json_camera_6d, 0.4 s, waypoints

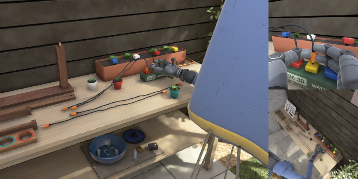R 120 -161 1563, -76 -34 55, 64 -33 69, 4, tips 0 -15 157, 15 8 160, -15 15 159. Base. Camera 687, 2 -88 -47
{"arm": {"position": [0.120, -0.161, 1.563], "rotation": [0.056, -0.879, -0.474, 0.643, -0.332, 0.691], "gripper": 0.004, "thumb": [0.000, -0.015, 0.157], "index": [0.015, 0.008, 0.160], "middle": [-0.015, 0.015, 0.159]}, "base": [0.000, 0.000, 0.000]}

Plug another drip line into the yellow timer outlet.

{"arm": {"position": [0.119, -0.156, 1.565], "rotation": [0.056, -0.879, -0.473, 0.644, -0.331, 0.690], "gripper": 0.000, "thumb": [0.000, 0.002, 0.146], "index": [0.015, -0.006, 0.150], "middle": [-0.015, 0.003, 0.152]}, "base": [0.000, 0.000, 0.000]}
